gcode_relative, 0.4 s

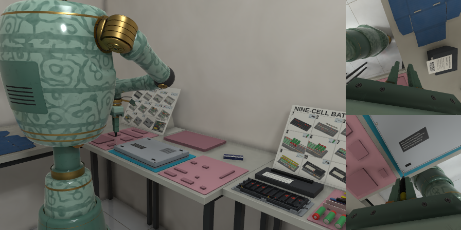R 336 16 116, 1 1 -100, -57 -82 -1, 12. L 264 386 199, 1 0 -100, 76 64 1, 22. Base. Camera -785 -831 506, 88 42 -22, 43 -90 1

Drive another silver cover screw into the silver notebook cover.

T1 G91 G1 X-1.3 Y0.3 Z-0.1 A0.1 B-0.1 C-50.9 S0.4
